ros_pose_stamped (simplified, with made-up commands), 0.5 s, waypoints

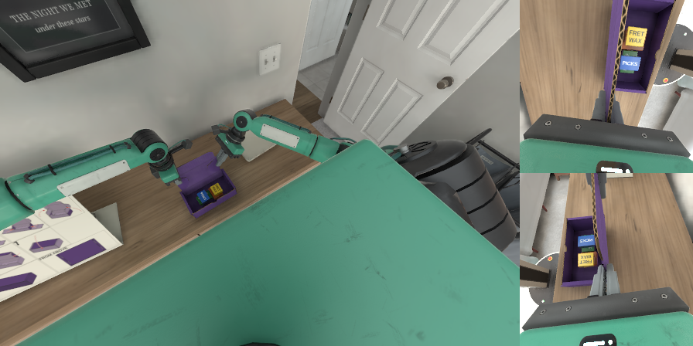R 546 -113 119, -2 68 -74, 99 9 6, 3. L 539 50 143, 1 1 -100, -100 4 -1, 5. Base. Camera 111 -36 766, 41 -26 -87, -53 -85 0
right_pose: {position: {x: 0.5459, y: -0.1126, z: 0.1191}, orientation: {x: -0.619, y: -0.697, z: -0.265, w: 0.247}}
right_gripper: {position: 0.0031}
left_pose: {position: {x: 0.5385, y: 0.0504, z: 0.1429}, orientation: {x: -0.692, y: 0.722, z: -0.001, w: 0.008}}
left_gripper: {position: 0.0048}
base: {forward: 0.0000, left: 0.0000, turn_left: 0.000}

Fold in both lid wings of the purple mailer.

right_pose: {position: {x: 0.5450, y: -0.1113, z: 0.1143}, orientation: {x: -0.620, y: -0.698, z: -0.264, w: 0.243}}
right_gripper: {position: 0.0004}
left_pose: {position: {x: 0.5247, y: 0.0371, z: 0.1591}, orientation: {x: -0.719, y: 0.695, z: 0.001, w: 0.003}}
left_gripper: {position: 0.0494}
base: {forward: 0.0000, left: 0.0001, turn_left: 0.000}
